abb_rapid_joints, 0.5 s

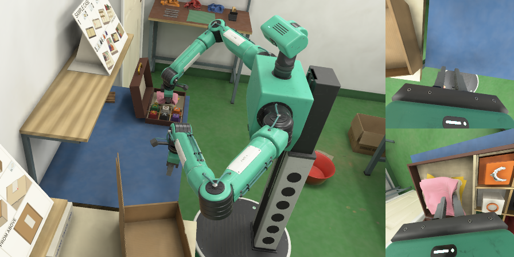R joints 94 58 -124 106 -112 78 -129, 524 -426 837, 0 -38 -93, -7 92 -38, 18. L joints 80 60 -92 131 73 -83 73, 449 240 928, 11 -1 -99, 1 -100 1, 22. Torso joints 651. Base. Camera 417 1350 2007, -3 -79 -61, -99 -6 13
T_ROB_R: MoveAbsJ [94.4,57.7,-124.1,106.3,-111.5,77.8,-128.7], vmax, fine, tool0;
T_ROB_R: g_MoveTo 17.6;
T_ROB_L: MoveAbsJ [79.8,59.6,-92.0,130.7,72.6,-82.8,72.9], vmax, fine, tool0;
T_ROB_L: g_MoveTo 21.7;
Set_torso [650.7];
Set_base [0.0,0.0,0.0];

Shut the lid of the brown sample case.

T_ROB_R: MoveAbsJ [93.9,59.5,-122.3,106.8,-108.8,74.1,-130.8], vmax, fine, tool0;
